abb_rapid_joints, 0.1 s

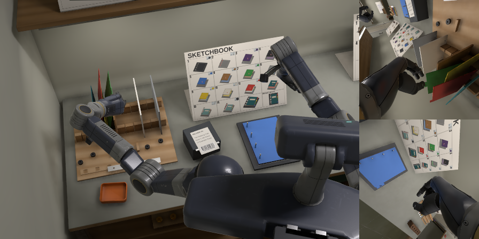R joints -23 90 -44 25 22 -99 -15, 621 19 290, -10 -65 -75, 73 47 -50, 9, tips 15 30 124, 15 64 126, 6 44 74, -10 40 66, -21 39 60. L joints 69 61 -7 43 64 -88 -154, 490 689 215, 78 42 -47, -36 91 21, 11, tips 15 -33 124, 24 -60 125, 6 -60 125, -10 -40 66, -22 -39 59. Torso joints 602. Base. Camera -494 141 1422, 61 18 -77, 23 -97 -4
T_ROB_R: MoveAbsJ [-22.8,89.8,-43.8,25.1,21.9,-99.1,-14.6], vmax, fine, tool0;
T_ROB_R: g_MoveTo 9.1;
T_ROB_R: Set_thumb [14.9,29.6,124.2];
T_ROB_R: Set_index [15.2,63.6,125.5];
T_ROB_R: Set_middle [6.4,43.8,74.1];
T_ROB_R: Set_ring [-9.6,40.0,66.2];
T_ROB_R: Set_little [-21.3,39.3,59.6];
T_ROB_L: MoveAbsJ [69.0,61.0,-6.5,43.5,63.9,-87.8,-154.3], vmax, fine, tool0;
T_ROB_L: g_MoveTo 11.5;
T_ROB_L: Set_thumb [15.2,-33.4,124.1];
T_ROB_L: Set_index [23.5,-59.7,125.4];
T_ROB_L: Set_middle [5.8,-60.0,125.1];
T_ROB_L: Set_ring [-9.7,-40.4,65.8];
T_ROB_L: Set_little [-21.5,-38.8,59.3];
Set_torso [601.7];
Set_base [0.0,0.0,0.0];

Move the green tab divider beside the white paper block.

T_ROB_R: Set_thumb [14.9,29.9,124.2];
T_ROB_R: Set_index [15.5,63.7,125.7];
T_ROB_R: Set_middle [6.4,43.7,74.1];
T_ROB_R: Set_ring [-9.6,40.0,65.8];
T_ROB_R: Set_little [-21.1,39.3,59.7];
T_ROB_L: MoveAbsJ [68.9,59.7,-6.6,42.2,63.6,-86.4,-156.8], vmax, fine, tool0;
T_ROB_L: Set_thumb [15.1,-33.3,124.0];
T_ROB_L: Set_index [23.3,-59.5,125.2];
T_ROB_L: Set_middle [5.4,-59.9,125.2];
T_ROB_L: Set_ring [-9.8,-40.4,65.9];
T_ROB_L: Set_little [-20.8,-39.5,59.4];
Set_base [0.1,-0.2,0.0];
